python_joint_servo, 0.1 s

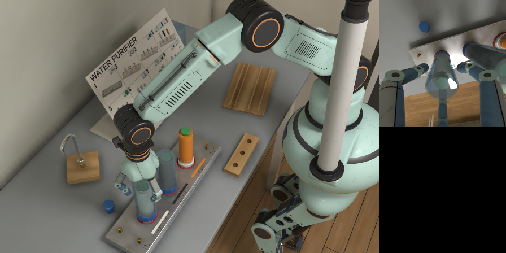R joints -57 43 79 -6 56 -163, 317 498 166, 0 -1 -100, -72 -69 1, 65, tips 0 -41 146, 35 20 146, -35 20 146. Torso joints 302. Base. Camera -135 1033 1189, 33 -57 -75, -87 -50 0
arm.servo_j([-0.994, 0.743, 1.376, -0.107, 0.976, -2.851])
arm.gripper.move(0.065)
arm.move_thumb(0.000, -0.041, 0.146)
arm.move_index(0.035, 0.020, 0.146)
arm.move_middle(-0.035, 0.020, 0.146)
torso.move(0.302)
base.move(0.000, 0.000, 0.000)

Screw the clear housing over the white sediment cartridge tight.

arm.servo_j([-0.994, 0.743, 1.376, -0.107, 0.976, -2.864])
